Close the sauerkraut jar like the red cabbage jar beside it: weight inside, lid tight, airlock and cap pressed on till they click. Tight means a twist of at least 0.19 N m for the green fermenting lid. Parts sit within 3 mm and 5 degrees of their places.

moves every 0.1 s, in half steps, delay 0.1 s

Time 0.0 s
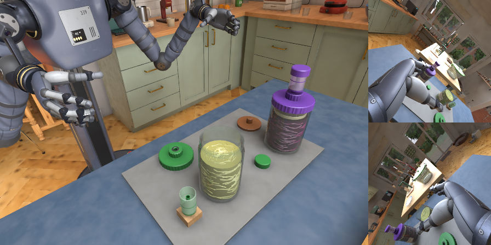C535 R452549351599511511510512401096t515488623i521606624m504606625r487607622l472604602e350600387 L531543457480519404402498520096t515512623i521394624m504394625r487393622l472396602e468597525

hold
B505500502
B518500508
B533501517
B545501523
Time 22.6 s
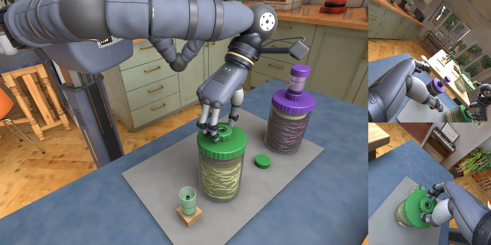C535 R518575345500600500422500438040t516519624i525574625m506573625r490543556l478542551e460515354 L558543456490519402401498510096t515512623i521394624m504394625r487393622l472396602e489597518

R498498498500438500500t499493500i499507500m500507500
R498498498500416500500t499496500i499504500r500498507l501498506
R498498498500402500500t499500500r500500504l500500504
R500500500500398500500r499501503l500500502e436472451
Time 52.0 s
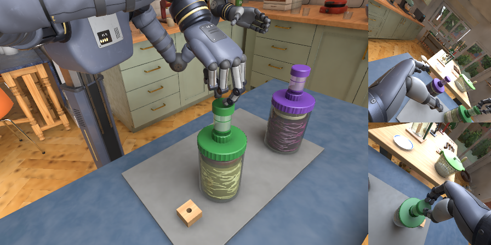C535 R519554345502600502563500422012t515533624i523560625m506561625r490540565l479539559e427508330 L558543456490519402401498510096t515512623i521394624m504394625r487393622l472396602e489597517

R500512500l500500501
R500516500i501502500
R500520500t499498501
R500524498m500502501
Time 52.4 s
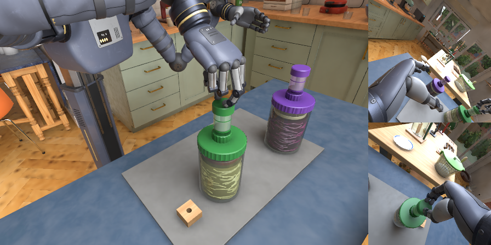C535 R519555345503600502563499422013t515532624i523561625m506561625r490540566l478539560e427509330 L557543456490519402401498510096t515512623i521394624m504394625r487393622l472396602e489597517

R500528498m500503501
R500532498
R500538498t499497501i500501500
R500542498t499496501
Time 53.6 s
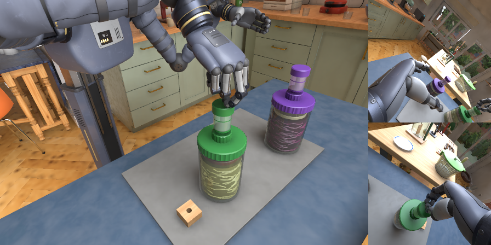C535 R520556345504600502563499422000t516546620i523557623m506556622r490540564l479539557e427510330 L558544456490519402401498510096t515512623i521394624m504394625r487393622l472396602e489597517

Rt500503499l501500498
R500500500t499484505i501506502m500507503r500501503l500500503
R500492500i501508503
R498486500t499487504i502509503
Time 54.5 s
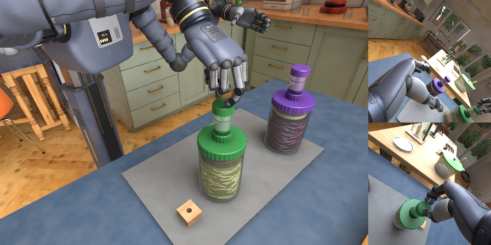C535 R519554345504600502563499422016t515531624i524563625m506562625r490541566l479539560e427509330 L558543456490519402401498510096t515512623i521394624m504394625r487393622l472396602e489597517

R496456501505504495500t500486500i500514500m500514500
R477452509510510485500t500479500i500521500m500521500
R453460518518518474500t500476500i500524500m500524500
R432462525523524465500i500516500e417506474 L498500500
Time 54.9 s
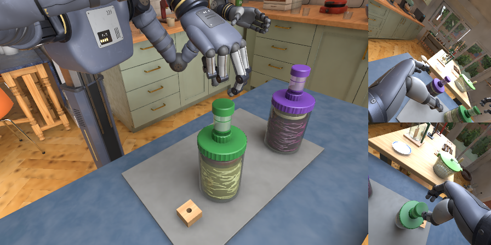C535 R518547346510599506560499420042t515519625i524576625m506576625r490541566l479539560e424507329 L558544456490519402401498510096t515512623i521394624m504394625r487393622l472396602e489597517

R419462531526526459500e403512474
R418466535526526457500m500502500e406516481
R427470532522524461500
R444478526514520470500
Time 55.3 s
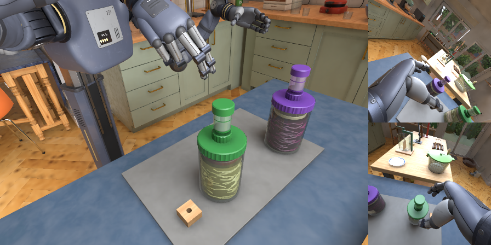C535 R503538352540590518543499410074t515502625i524591625m506592625r490541566l479539560e405510324 L558543456490519402401498510096t515512623i521394624m504394625r487393622l472396602e489597517

R459486520511514479500
R480492511506508489500
hold
R500500500
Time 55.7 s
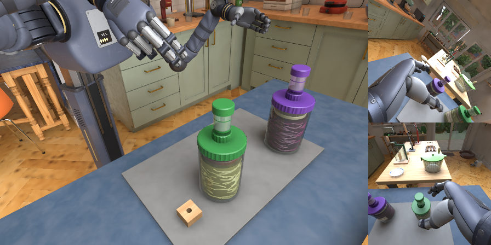C535 R494534357558579520532500405075t515502625i524591625m506592625r490541566l479539560e396512323 L558544456490519402401498510096t515512623i521394624m504394625r487393622l472396602e488597517

hold
hold
hold
hold
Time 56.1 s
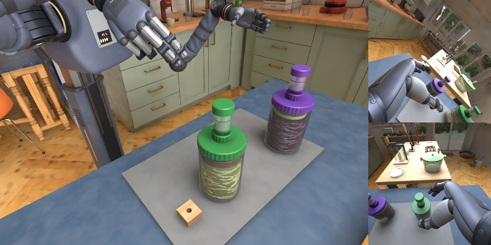C535 R494534357557579520532500405075t515502625i524591625m506592625r490541566l479539560e396512323 L558544456490519402401498510096t515512623i521394624m504394625r487393622l472396602e488597517

hold
hold
hold
hold
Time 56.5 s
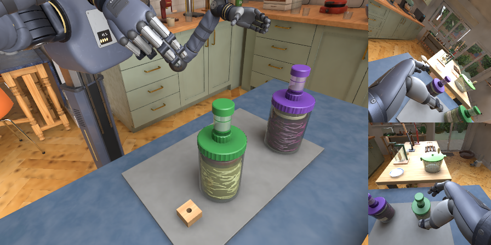C535 R494534357557580520533500405075t515502625i524591625m506592625r490541566l479539560e396512323 L558544456490519402401498510096t515512623i521394624m504394625r487393622l472396602e488597517

done
